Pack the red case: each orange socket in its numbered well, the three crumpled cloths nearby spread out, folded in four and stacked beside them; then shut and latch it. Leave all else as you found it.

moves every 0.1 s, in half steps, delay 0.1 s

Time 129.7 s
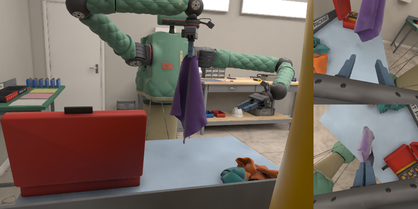C513 R540505526500600500474500403003e413452526 L612567541411541481479500598049e718515661

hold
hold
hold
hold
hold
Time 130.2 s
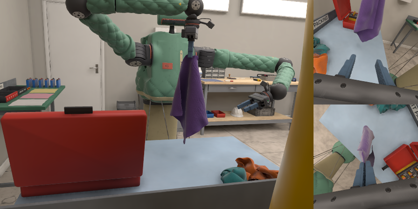C513 R540505526500600500474500403003e413452526 L612567541411541481479500598049e718515661

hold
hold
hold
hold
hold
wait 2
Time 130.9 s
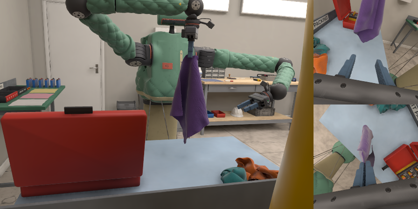C513 R540505526500600500474500403003e413452526 L612567541411541481479500598049e718515661

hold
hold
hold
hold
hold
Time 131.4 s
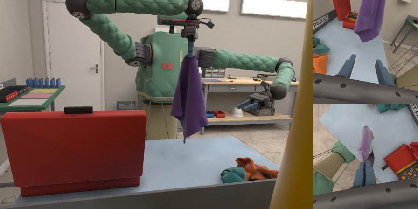C513 R540505526500600500474500403003e413452526 L612567541411541481479500598049e718515661

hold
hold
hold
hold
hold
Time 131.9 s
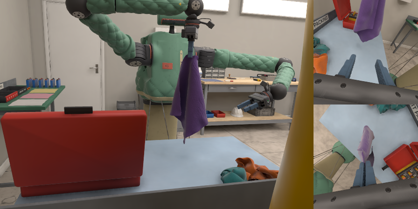C513 R540505526500600500474500403003e413452526 L612567541411541481479500598049e718515661

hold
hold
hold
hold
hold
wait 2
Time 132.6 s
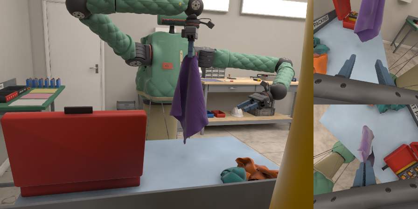C513 R540505526500600500474500403003e413452526 L612567541411541481479500598049e718515661

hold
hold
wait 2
L492496503500496500494
L484498505498492502500
L471498506496484504500
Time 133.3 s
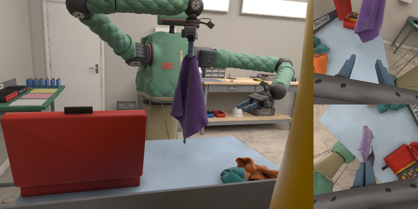C513 R540505526500600500474500403003e413452526 L610567541411540478476500597043e718516661

L461498507496476504500
L453500510493472505500
L449500510491470507500
L447500509493468507500
L449500510493468507500
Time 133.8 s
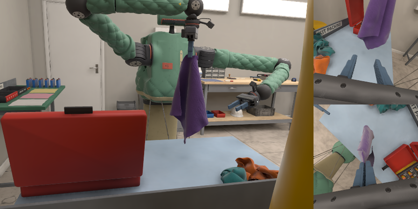C513 R540505526500600500474500403003e413452526 L597568543419533451449504586043e718517665

L459498506493474505500
L471496506496482504500
L475494506498488502500
L473496506498488502500
L475496506496486504500
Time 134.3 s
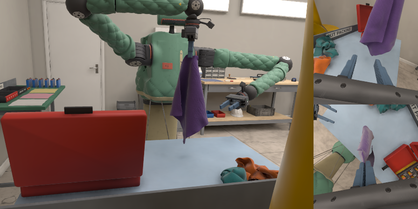C513 R540505526500600500474500403003e413452526 L591568544426528439437505578043e718511659

L465496509495480506500
L455498510495472506500
L459500508496474504500
L477502506496486502500
hold
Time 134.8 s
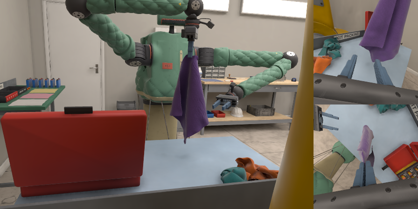C513 R539505525500600500474500403003e413452526 L582569545438522425423505564043e717506645

L498496504
R498496504
hold
hold
hold
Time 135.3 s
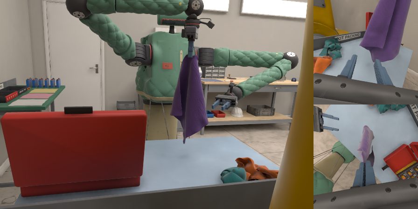C513 R540505526500600500474500403003e413452526 L582568546438522425423505564043e716506644

hold
L496498502
hold
hold
hold
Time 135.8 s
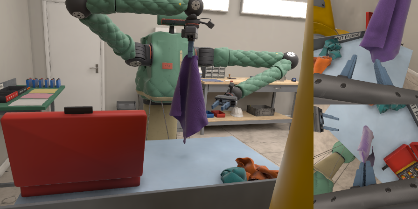C513 R540505526500600500474500403003e413452526 L582569546438522425423505564043e716506644

hold
hold
hold
hold
hold
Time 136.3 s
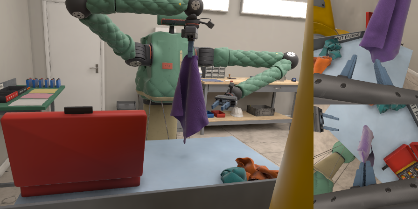C513 R540505525500600500474500403003e413452526 L582569546438522425423505564043e716506644

hold
hold
hold
hold
hold
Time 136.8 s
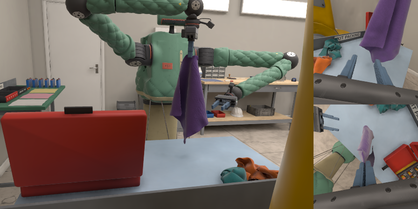C513 R540505526500600500474500403003e413452526 L582569546438522425423505564043e716506644

hold
hold
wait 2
L496498500500500500492
R498498500500502500500 L494498495
R496498496500506500500 L491498491
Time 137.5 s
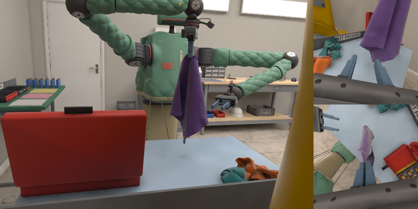C513 R540505525500600500474500404003e413452526 L582569545438522425423505564035e716506643

R497498492500508498500 L487498487500502502500
R497496488500510498500 L485498483500504502500
R497496486500514500500 L482498480498504502500
R497496486498518500500 L478500476498504502500
R497498484498520500500 L476500472498504504500
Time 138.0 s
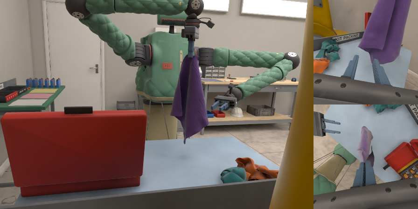C513 R540505522500600500464501407003e413452526 L579569540436520426425504566035e715507635

R498498480500520500500 L475498468498504504500
R498496478500522500500 L473500465498504504500
R496496478500522500500 L471500465500506504500
R496498478500524500500e508498497 L471500465498506504500
R498498478500524500500e510496497 L471500465498506504500
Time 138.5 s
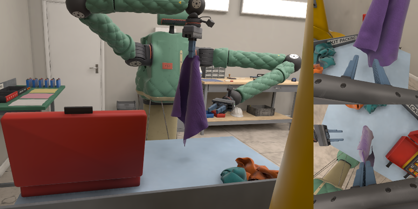C513 R540505516500600500447500415003e414451526 L572570531432517429428502570035e711510623

R498496478498524498500e510498497 L471500465498506504500
R498496478498522498500 L473500464498504504500
R496498478500522500500 L471500465498504504500
R498498478500522500500 L473500467498506504500
R498496480500520500500 L475500470
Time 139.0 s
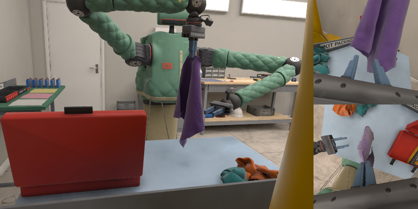C513 R540505508500600500428500430003e414450527 L564571519427512433432500574035e707516612

R497496484500518500500 L480500474500504502500
R497496488500516500500 L480496478
R497498490498512500500 L485498485498502502500
R497498492498508500500 L487498487498502502500
R496498496500506500500 L491498491
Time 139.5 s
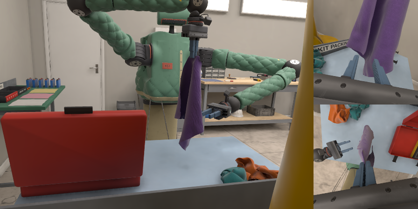C513 R540505504500600499420500440003e415449527 L561571514425511435434500575035e704519607

R498496498 L492496495
R498496500500502498500 L494498499
hold
R496498504500502500500
hold
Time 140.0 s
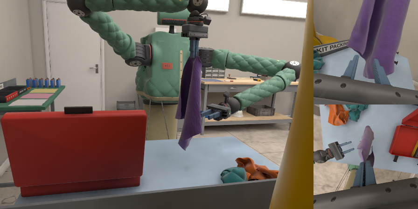C513 R540505503501600500419500442003e415449527 L560571512425510435435500576035e703519606

hold
hold
hold
hold
hold
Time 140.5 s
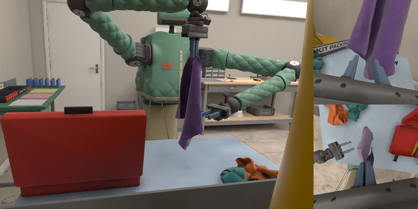C513 R540505503500600500418500442003e415449527 L560571512425510435434500576035e703519606

L498496504
hold
hold
hold
L494498497
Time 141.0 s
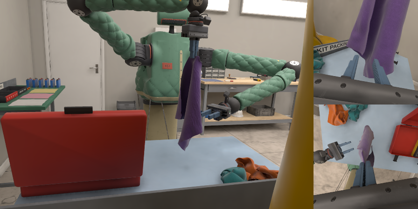C513 R540505503500600500418500442003e415449527 L560571513425510435434500576035e703519606

L491498493
L485500485
L482500476
L476502472
L472502471
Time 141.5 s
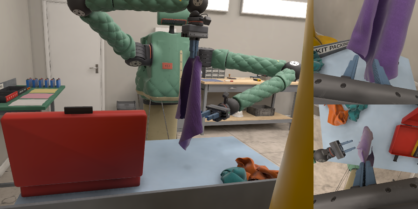C513 R540505503500600500418500442003e415449527 L556572507425510435435500576035e700520600

L468502471
L468500471
L468500475
L474500482500500500500
L481498490
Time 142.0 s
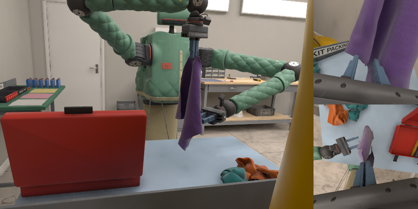C513 R540505503500600500418500442003e415449527 L549573500425510435435500576035e694520590

L489498493
hold
hold
hold
hold
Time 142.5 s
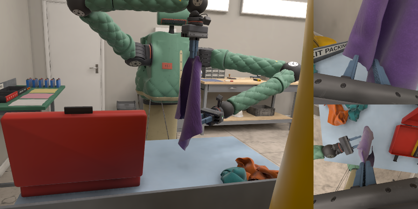C513 R540505503500600500418500442003e415449527 L547574498425510435435500576035e692520588

hold
hold
hold
hold
hold
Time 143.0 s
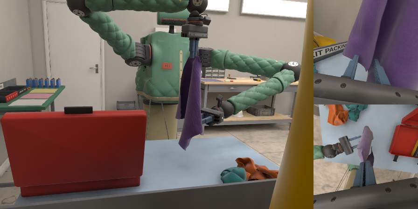C513 R540505503500600500418500442003e415449527 L547574498425510435435500576035e692520588

L498496502500500500464
hold
hold
hold
hold
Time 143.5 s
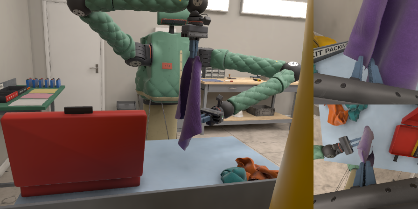C513 R540505503500600500418500442003e415449527 L548573498425510435435499576002e692520588

hold
hold
hold
hold
hold
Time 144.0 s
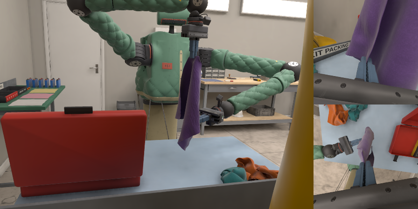C513 R540505503500600500418500442003e415449527 L548573498425510435435499576002e692520588

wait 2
R498498502500498498500 L500496504500502498500
R496500500500496498500 L502494504500502496500
R492502499498494498500 L506492505503502492500
R490506497498490496500e494514495 L510490505505504488500
R488508497499486494500 L516486505507504485500
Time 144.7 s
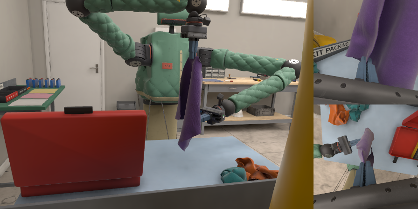C513 R539507502503600499422502437003e413451527 L550572499424517437437502577002e693514588

R486510497497484492500 L519484508510506481500
R484514495495482492500 L521482508512508479500
R483514492497480492500 L523482508512508477500
R485514493497480492500 L525482508512508475500
R483516492497478490500 L527480508512508475500
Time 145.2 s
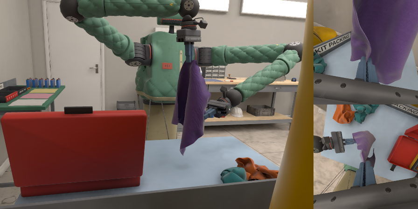C513 R535511500510599497434505425003e406457527 L556569500425536444442505581002e691486588

R484516495497478490500 L529480509512508475500
R484514495497478490500 L527480508512508475500
R484514495495478492500e480528500 L529480509512508475500
R485516493495478492500 L529480509512508475500
R484516495497480492500 L527480508512508475500
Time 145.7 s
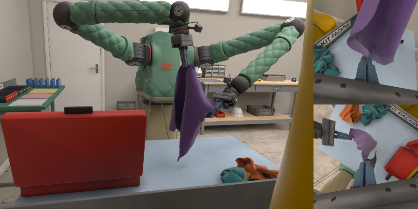C513 R531516498519598497452507413003e397465529 L564564502432558455450508586002e682456589

R486516495497480490500 L527478508510508475500e460432500
R487518493497478490500 L525478508512508475500e466446501
R487522493497478492500 L526476506512508475500
R489522493497478492500 L522474504512508475500e476468498
R490526495497478490500 L520474504512510475500e482480496
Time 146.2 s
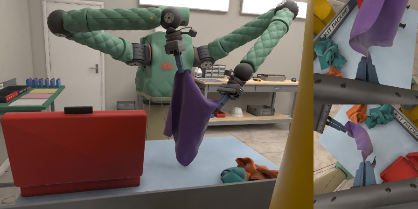C513 R527522495528596499471508405003e390474530 L571558504444576467458509590002e672437592

R488526495495478490500 L518474504512510477500e487490493
R488526495495478492500 L516472505512508477500e493500491
R490526495497478492500 L516472503510508475500e495506490
R490526495497478492500 L518472504510508475500e495510486
R491526493497480492500 L516472503512508477500e497514484
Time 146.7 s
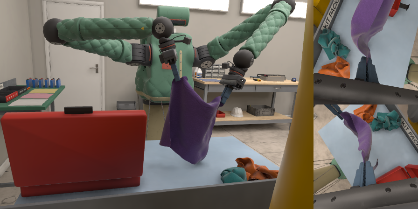C513 R524530493536593502492506401003e384483532 L576552504462590480467507594002e670432594

R490528495497480492500 L518470504512508477500e498516480
R490528495497478490500 L518472504512508477500e498518478
R490526495495478490500 L518472504512508477500e494518475
R490524495495480492500 L518474504510508479500e494522475
R492520495497482494500 L516474503510508481500e496524474
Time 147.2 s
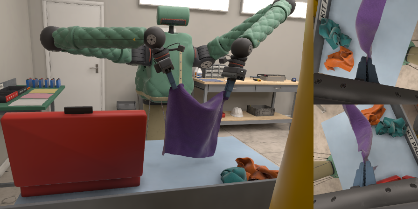C513 R521539491544590507513502401003e380491535 L581544504482598493476503597002e669434592

R494516497499486494500 L514478503507506485500e496522474
R496514500498488496500 L512484503505504486500e494518475
R498506502498492498500 L508488503505502490500e496520478
R500502502498496498500 L504492502e500524480
L504494502500502498500e500520482
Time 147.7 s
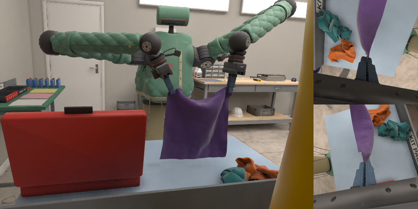C513 R519542490546588510521500402003e378494535 L583541504491600498478500598002e670437590

R502498502500498500500
L502496504500500500500
R502498504
hold
hold
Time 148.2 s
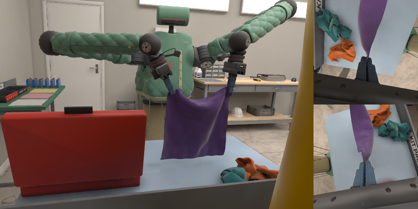C513 R519542490546588510521500402003e378494535 L583541504491600498479500598002e670437589

L504498502
R506496505 L506498503
hold
hold
hold
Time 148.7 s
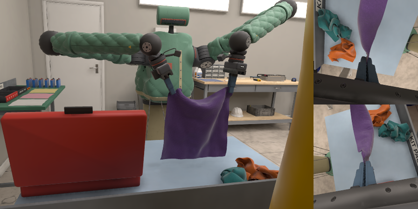C513 R520542490546588510521500402003e379494535 L583541504491600498479500598002e670437590

hold
hold
hold
hold
hold
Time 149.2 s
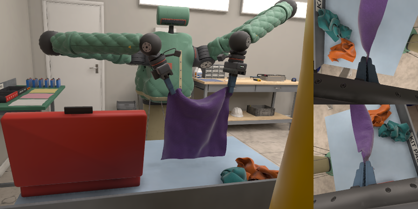C513 R520542490546588510521500402003e379494535 L583541504491600498479500598002e670437590

hold
hold
hold
hold
hold
hold
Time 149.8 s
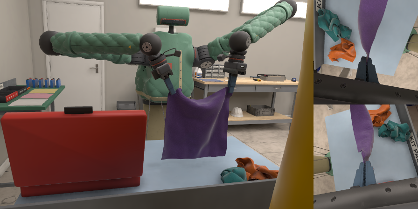C513 R520542490546588510521500402003e379494535 L583541504491600498479500598002e670437590

hold
R500498500 L502498500e499520484
R498498496 L502498496e504530480
R495500488 L501502490e502534474
R494500481500500502500 L501504486500500498500e499534468
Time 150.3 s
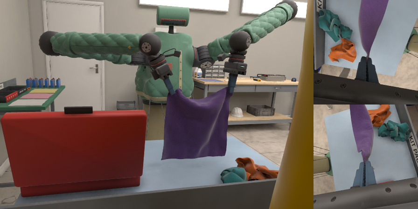C513 R519542488546588510521500402003e379495535 L583541502492600498479500598002e672440588

R488504477498500504500 L500506480e489528465
R486504473498500504500 L500506474500502498500
R483502468500500504500 L498506472
R483502468500500504500 L498506474500500498500
R486506477498500504500 L498508480
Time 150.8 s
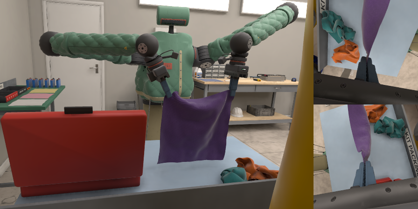C513 R515544480543590510521501402003e379495534 L583544495494600499479500598002e669444582

R487508487e509502493 L499510488500500498500
R488512499498500502500 L498514500
R489516513 L495518514
R489522529500500502500 L493524530
R491524539 L495528540e507528489
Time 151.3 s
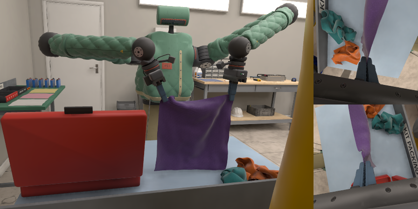C513 R511549480542591509521500402003e377496536 L581549495495600499479500598002e668446580

R492530543500498502500 L494530546e517542489
R492536547500496502500 L492534547500500498500e513540487
R492538547500494504500 L492538547e503526486
R492540549498492504500 L490542549e497520486
R491544551497490506500 L489544551e497520486
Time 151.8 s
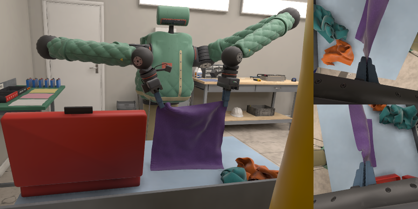C513 R508559492539592509525499403003e372499540 L579559508496600499479500598002e672451580

R491548553497490508500 L491548553e499524486
R491546551497490508500 L493548552502500498500e514552483
R491548551497490508500 L493548552e516564481
R492550549497490508500 L493550552
R492546549497488508500 L490548549
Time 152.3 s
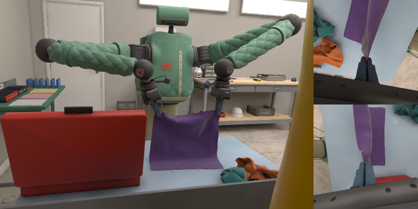C513 R506573506532594510534499406003e370503542 L576573521497600500479500598002e675460579

R489548551497488508500e505512494 L489548551500502498500
R489548553497490508500e507510495 L489548553e500544480
R491546551497490508500 L490546549500500498500e513566485
R491550551497488508500 L493550552
R494546550497488508500 L493548552
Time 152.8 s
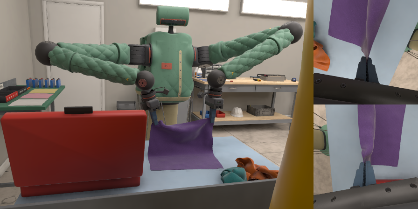C513 R503587519524596511543499410003e370507542 L573587534498600500479500598002e677470575

R492548549495490508500 L491548551500500498500
R489546551495490508500 L489548551e494546479
R490546549497488508500 L490546549e509572489
R492544547497488508500 L492546547e509574491
R494542546495488508500 L494544544500500500500
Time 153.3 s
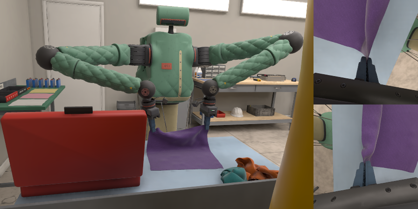C513 R500602533515598509553500415003e371512541 L570602548499600500479500598002e678484572

R494538542495486508500 L494540542
R493538539495484508500e518512483 L492538541
R493534538495482506500 L493534538
R493534536495482506500 L493534538
R493532534495484508500 L493532536e502552496
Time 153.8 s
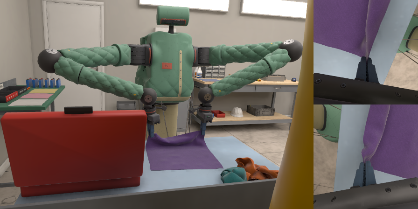C513 R497613543508599507566500424003e374516539 L568612558500600500479500598002e676493569

R495532536493484507500 L495532536e510568505
R497530534493484505500 L497530534e506562505
R495526532495486506500 L495528532e498544498
R494520528495490506500 L495522530
R494520528495490506500 L496522528
